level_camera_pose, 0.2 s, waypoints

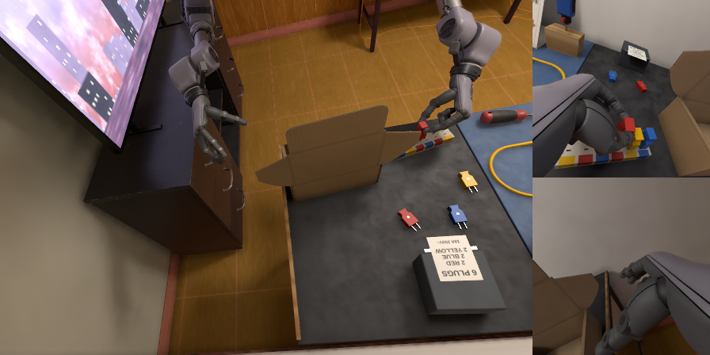R -197 516 454, 77 53 -36, -41 -3 -91, 96, tips 15 -12 123, 26 105 124, 5 106 125, -16 106 122, -40 102 103. L 301 613 492, -77 61 -19, -34 -13 93, 6, tips 15 -31 124, 22 -60 125, 5 -45 62, -12 -43 55, -28 -40 51. Base. Camera 700, -17 83 53, 98 20 0
R451629364577553464459497409096t500500500i500500500m500500500r500500500l500500500 L575653373423561481466487593006t500500500i500500500m500500500r500500500l500500500 B500500500

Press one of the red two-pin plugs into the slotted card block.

L575654373421557479463482591000t503486496i499514495
